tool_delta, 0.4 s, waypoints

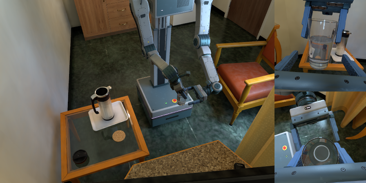R 243 915 891, 50 87 2, 4 0 -100, 68. L 265 964 899, -97 10 -24, -24 0 97, 110. Camera 1692, -5 70 71, 100 6 0

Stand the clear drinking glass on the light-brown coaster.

R456505489487501522490 L494500438500500500500
